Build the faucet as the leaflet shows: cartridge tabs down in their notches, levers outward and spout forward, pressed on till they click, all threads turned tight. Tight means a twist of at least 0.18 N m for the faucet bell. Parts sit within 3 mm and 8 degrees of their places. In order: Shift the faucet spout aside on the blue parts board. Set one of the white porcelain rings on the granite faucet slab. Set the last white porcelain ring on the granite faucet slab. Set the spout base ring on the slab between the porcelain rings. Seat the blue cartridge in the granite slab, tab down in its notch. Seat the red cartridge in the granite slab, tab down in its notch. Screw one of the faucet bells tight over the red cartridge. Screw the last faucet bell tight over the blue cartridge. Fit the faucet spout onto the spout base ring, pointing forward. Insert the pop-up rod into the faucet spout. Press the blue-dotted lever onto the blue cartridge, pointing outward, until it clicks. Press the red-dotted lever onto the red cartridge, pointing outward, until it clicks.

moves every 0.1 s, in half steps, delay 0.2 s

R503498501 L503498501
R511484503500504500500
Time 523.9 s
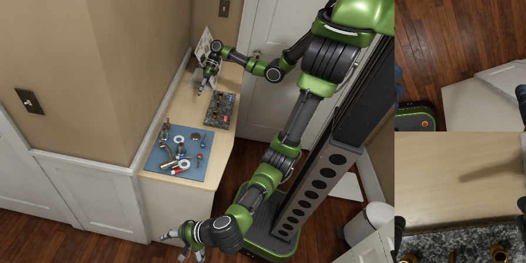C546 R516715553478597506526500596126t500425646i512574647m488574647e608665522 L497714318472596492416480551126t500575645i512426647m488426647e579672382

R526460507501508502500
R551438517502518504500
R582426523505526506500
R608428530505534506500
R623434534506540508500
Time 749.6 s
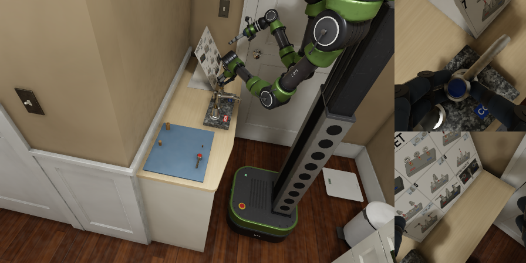C546 R572671616466577554585500553126t500425646i512574647m488574647e640667525 L547715562470590530589515544018t500517644i512482646m488482646e591661462

hold
hold
hold
L501508498
L501516498
L501524498
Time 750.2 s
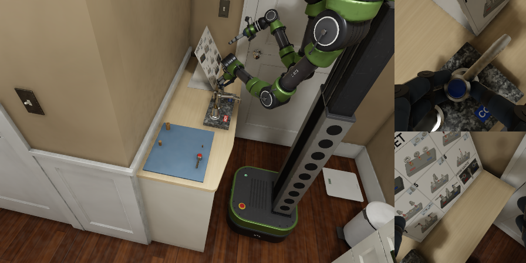C546 R572671616466577554585500553126t500425646i512574647m488574647e640667525 L547719562470590530589515544018t500517644i512482646m488482646e591660462

L501532496t500468483i500531484m500531484
L501540496
L501546496t500466480i500529487m500530486
L501544496
hold
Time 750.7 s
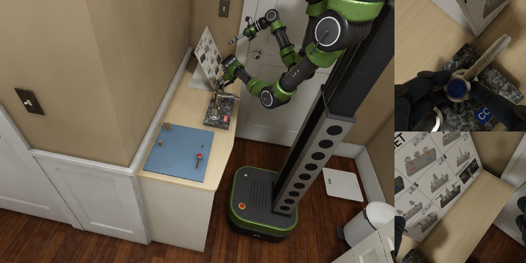C546 R573670616466577554585500553126t500425646i512574647m488574647e640666525 L547720562469590531588515544018t500517644i512482646m488482646e591660463

hold
L499536494
L498526492
L498514492
L499506494
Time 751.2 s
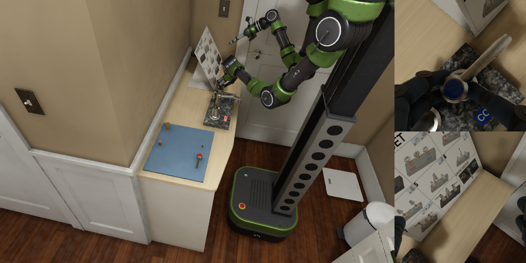C546 R573670616466577554585500553126t500425646i512574647m488574647e640666525 L547721563468590532588515544018t500514641i512480646m488480646e591660463

L499500494
L499498496
hold
hold
hold
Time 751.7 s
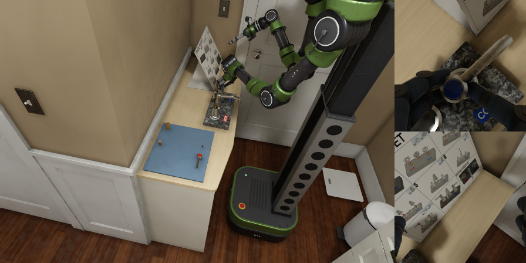C546 R572671616466577554585500553126t500425646i512574647m488574647e640667526 L547720562470590530589515544018t500514642i512480647m488480647e591661463

L499494496t500471484i500529486m500531486
L499490496t500476489i500525489m500527489
L499484496t500481493i500520492m500522492
L499480496t500484495i500517494m500519494
L500482498t500485495i500514495m500516495
Lt500486495i500513495m500514495
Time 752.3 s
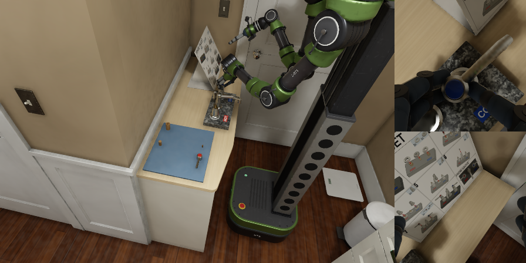C546 R572671616466577554585500553126t500425646i512574647m488574647e640667526 L547720562470591530589515544018t500515642i512480647m488480647e591660462

Lt500487495i500511495m500513495
Lt500488496i500511496m500512496
Li500510496
Lm500511496
L501498498500498502500t500489496i500509496
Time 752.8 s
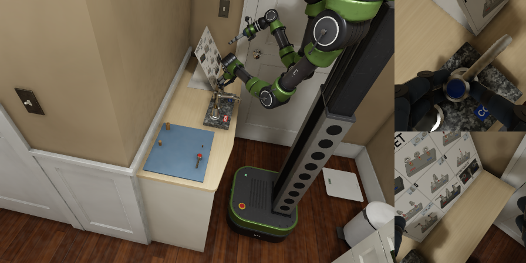C546 R572671616466577554585500553126t500425646i512574647m488574647e640667525 L547718562470591530589514544020t500517644i512480647m488481647e591661462

L501510498500496502500i500509497m500510497
L501516498500494502500
L501516496
L501512496
Li500508497
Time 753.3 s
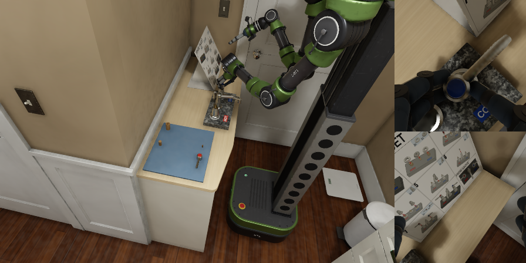C546 R572671616466577554585500553126t500425646i512574647m488574647e640667525 L547719562469590530588515545020t500517644i512480647m488481647e591660462

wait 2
Lt500494499i500504499m500505499
Lt500501500i500500501m500501500
Lt500502500i500499500m500499500
Lt500503500i500497500m500497500
Lt500503500i500496500m500496500
Lt500508500i500492499m500491499
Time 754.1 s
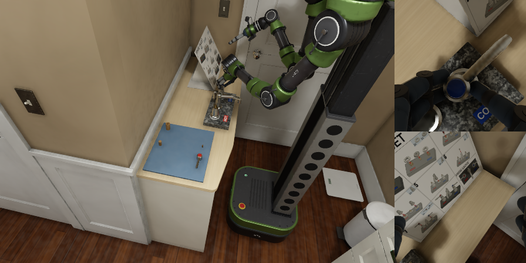C546 R572671616466577554585500553126t500425646i512574647m488574647e640667526 L547720562469590530587515547022t500519644i512479648m488480648e591661462

Lt500508500i500494499m500493499
Lt500506501i500497499m500496499
hold
hold
hold
